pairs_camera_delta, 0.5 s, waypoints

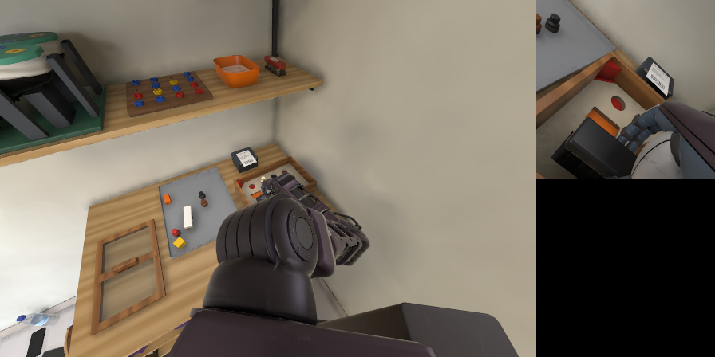R -1 75 806, 0 66 75, -48 -66 58, 29, tips 12 17 105, 20 59 106, 5 60 105, -8 36 47, -18 35 42. Base. Head -83 49. Camera 754, 0 -66 -75

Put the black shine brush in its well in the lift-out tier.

position x=+1 y=+11 z=+11 rotation rx=+0.4 ry=-0.4 rz=+0.4 grip=-15 thumb thumb_x=+1 thumb_y=+8 thumb_z=-1 index index_x=+0 index_y=-5 index_z=-1 middle middle_x=+0 middle_y=-3 middle_z=-1 ring ring_x=+0 ring_y=+0 ring_z=+0 little little_x=+1 little_y=-1 little_z=+1 | base forward=+0 left=+0 turn_left=+0.0
